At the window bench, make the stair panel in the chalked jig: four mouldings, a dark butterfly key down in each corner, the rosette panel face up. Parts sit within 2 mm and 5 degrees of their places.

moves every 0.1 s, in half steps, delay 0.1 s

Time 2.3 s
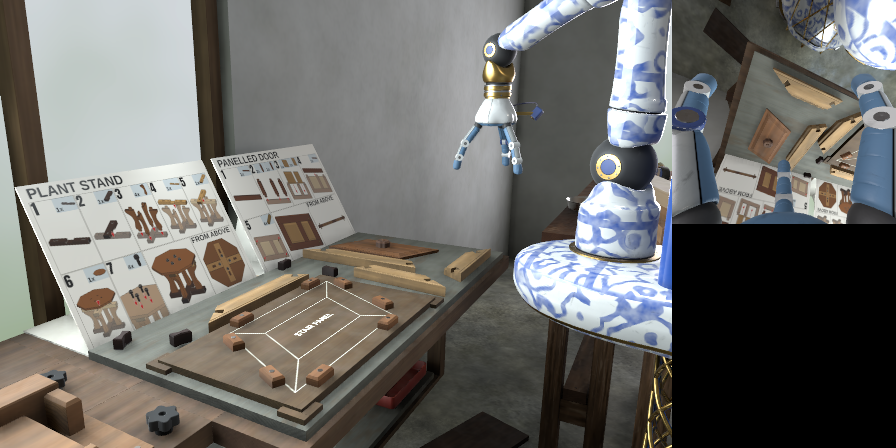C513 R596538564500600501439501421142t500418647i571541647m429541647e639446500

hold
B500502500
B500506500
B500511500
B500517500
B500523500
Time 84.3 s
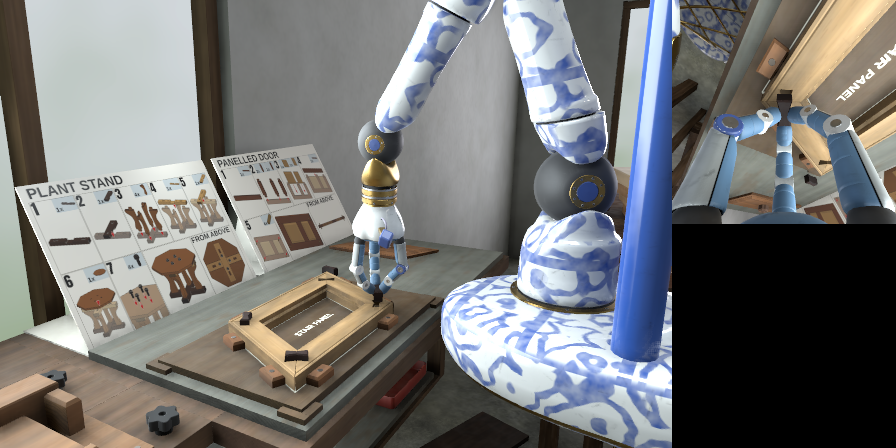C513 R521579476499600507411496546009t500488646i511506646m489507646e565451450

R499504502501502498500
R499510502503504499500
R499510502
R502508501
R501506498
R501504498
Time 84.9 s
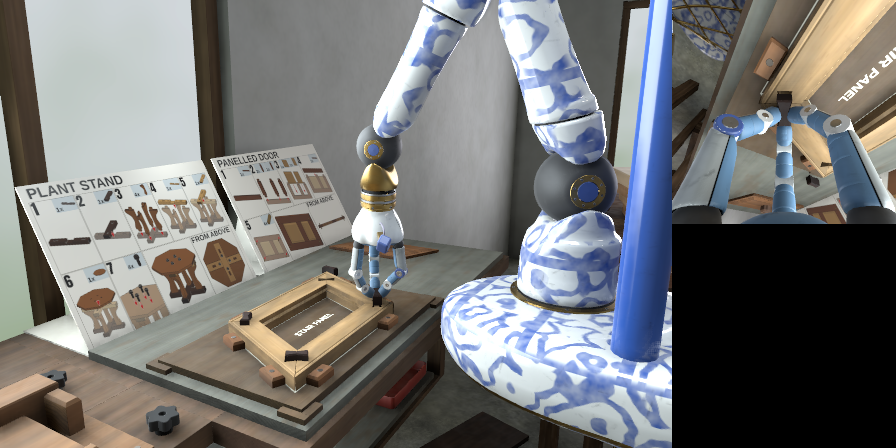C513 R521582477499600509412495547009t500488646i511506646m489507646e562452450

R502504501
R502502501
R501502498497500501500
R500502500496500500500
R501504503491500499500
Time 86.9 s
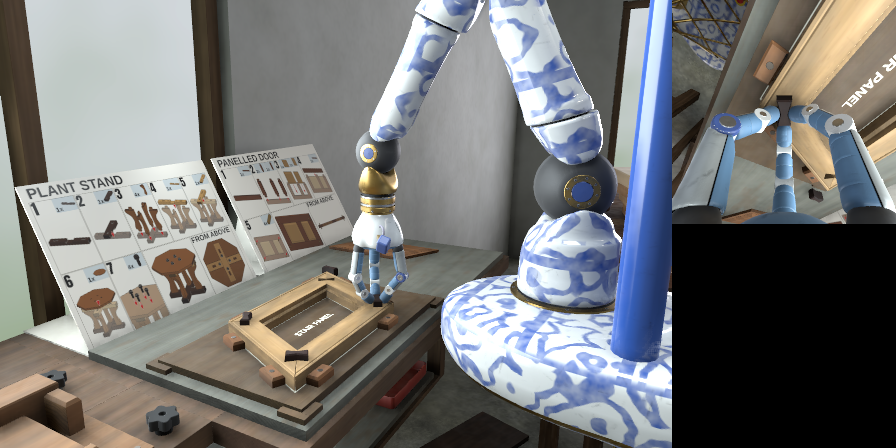C513 R521584477500600501412499548014t500485646i513508646m486508646e560453454

Rt500494500i503502500
hold
Rt500499500
R500498500t500501500
R501496498i498499499m502499499
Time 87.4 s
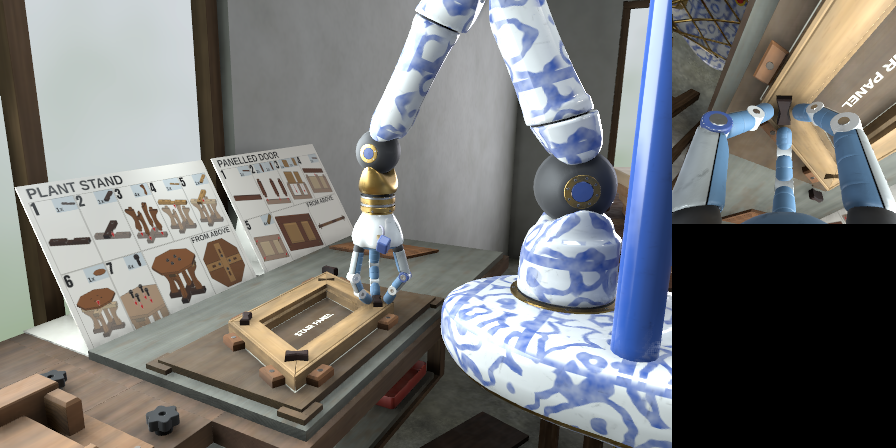C513 R521584477500600500412499548023t500479646i517510646m483510646e560453454

Ri501500500m499500500
hold
hold
R499496502
R500490500
R500484500
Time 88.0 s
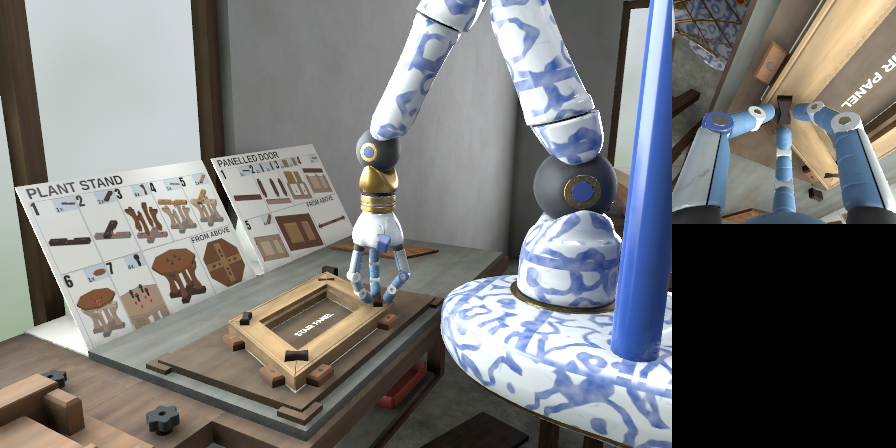C513 R521583477500600500412499548023t500480646i517510646m483510646e561452454

R500482500t500502500i498499500m501499500
R500486496t500504500i496498500m503498500
R501494491t500504500
R501500487t500504500i496498500m504498500
R500502484500498500500t500504500i496498500m504498500
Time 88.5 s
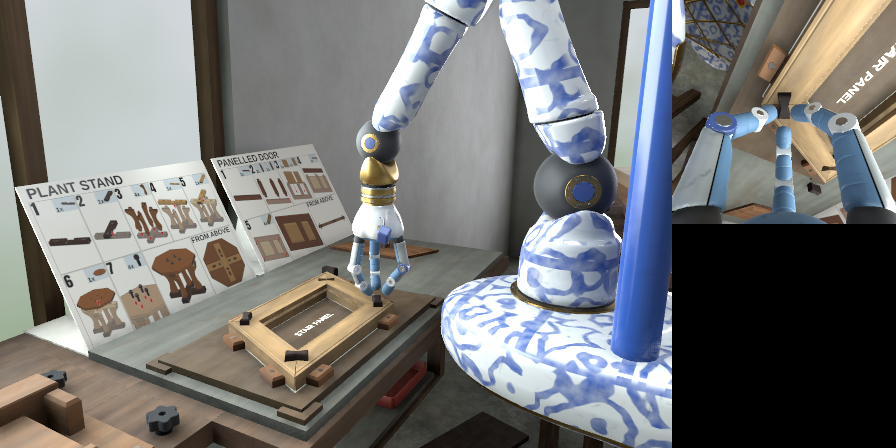C513 R521580475499600501412499548016t500484646i514508646m485508646e564451452

R499502486t500504500i496498500
R500500493t500504500i496498500m504498500
R499500497t500504500i496498500m504498500
R501500498t500504500i496498500m504498500
Rt500504500i496497500m504498500
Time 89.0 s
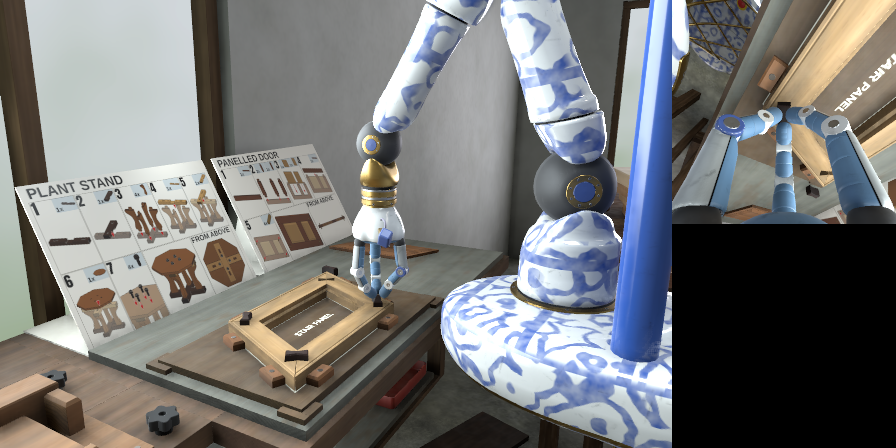C513 R521580473499600501412499547004t500490646i508505647m490505646e564451452

Rt500504500i496497500m504498500
Rt500504500i496498500m504498500
R500502500t500503499i496498498m503498498
R500504500t500505498i493496496m506496497
R500506500
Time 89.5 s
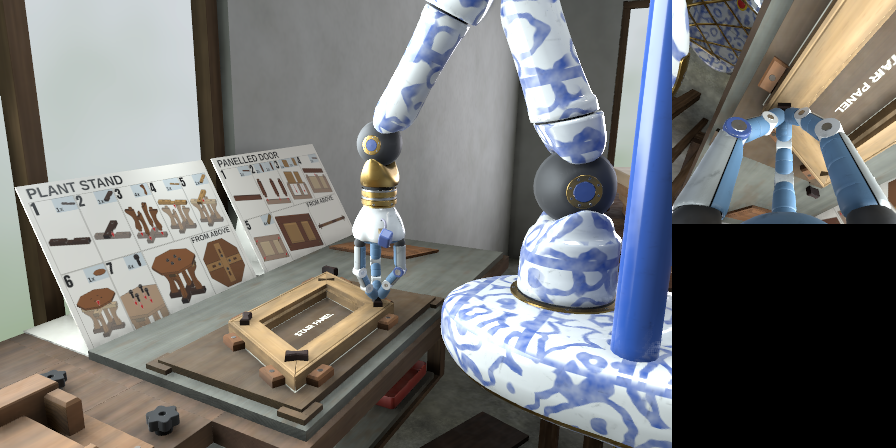C513 R521581473499600501412499547000t500493647i506504648m493504647e564451452

R500506500
R500506500
R500506500t500507496i491495495m508496495
R500500500t500511494i486492492m513493492
Rt500513493i484490490m515491490
hold
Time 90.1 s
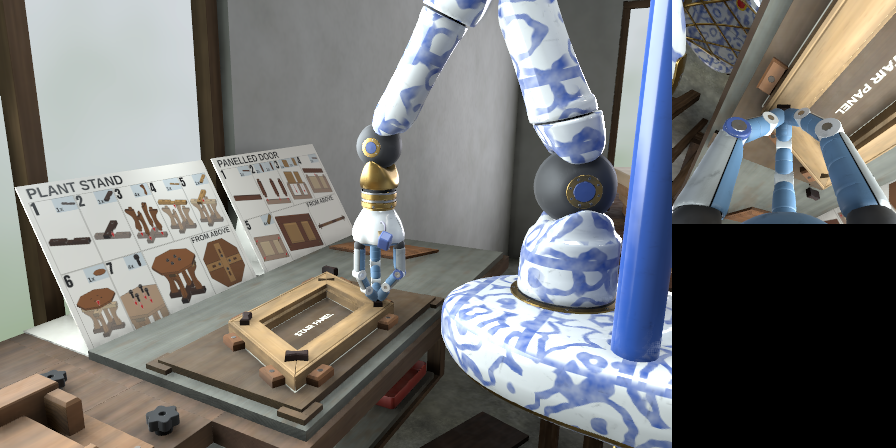C513 R521581473499600500412499547000t500494647i505504647m494504647e563451452

hold
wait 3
R500496500t500509495i488492492m512493493
R501488503t500504498i495497497m505497497
R496478514500494500500t500503498
R490470529500488500500m504497497
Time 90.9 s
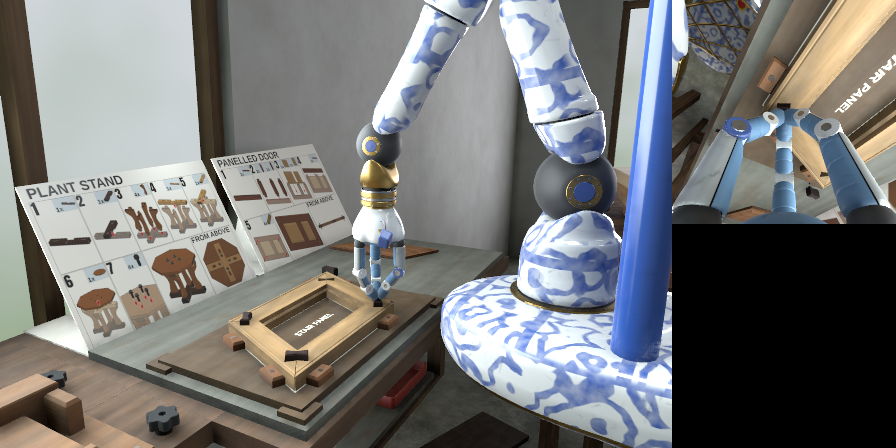C513 R521580473500600500411499547000t500493647i506504648m493504647e565451452

R482474552500478500500t500499499i499500498m501499498
R475484576500470500500t500491499i507504499m493504499
R468494595500464500500t500486500i512507500m489507500
R464498606500460500500t500488500i512507500
R463500612502458501500
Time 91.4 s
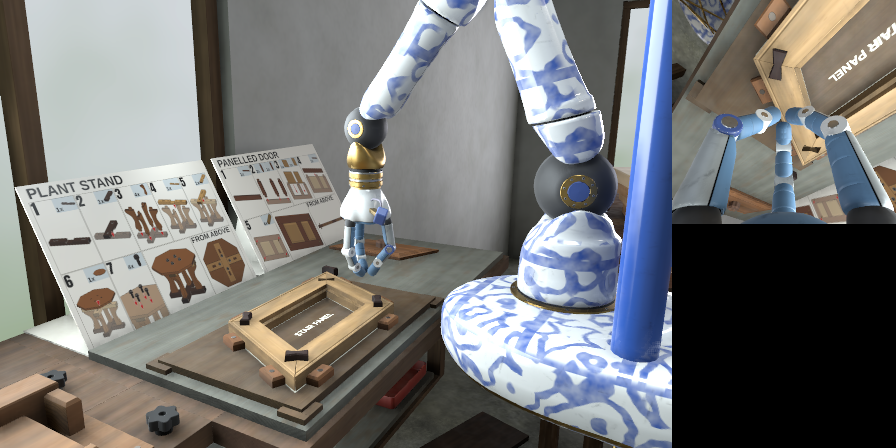C513 R515575492500600500403500522017t500482647i513508647m486508646e559454460

R462502614502458501500i503502500
R462506614502458501500t500501500i501500500
R462512614502458501500t500501500
R465522609502460501500
R467530601503462502500
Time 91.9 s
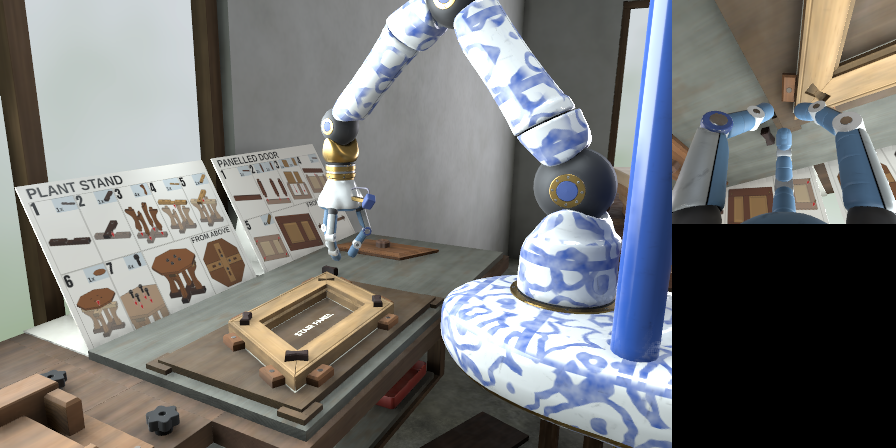C513 R505577523500600499401500483026t500479646i519511647m482510647e549466479

R472532581503468502500
R480528558502476501500
R487520534502486501500
R494510515502494501500
R498504503
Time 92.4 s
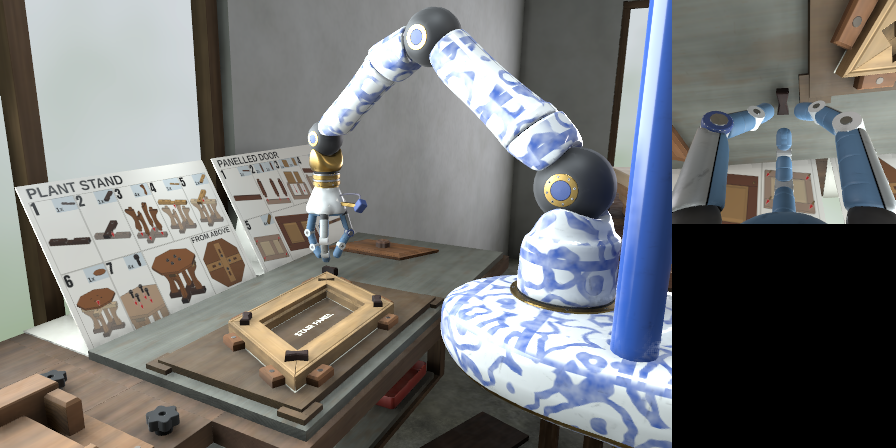C513 R500584540501600500408500461026t500479646i519511647m482510647e544476490

hold
hold
hold
R500502500
R500506500
R502514501
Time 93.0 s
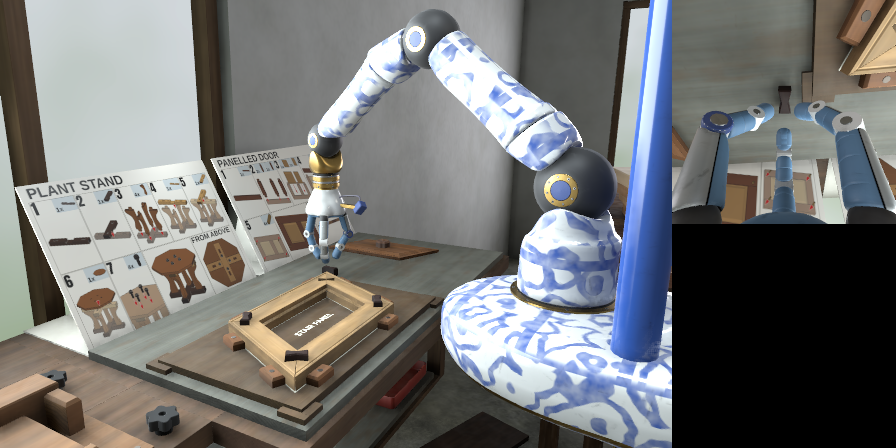C513 R499585540500600500408500461026t500479646i519511647m482510647e544476490

R502518501
R499520502501500503500
R500520500t500502500i498499500m503498500
R500516500500500500500t500505500i496498500m505497500
R500508500i496498500
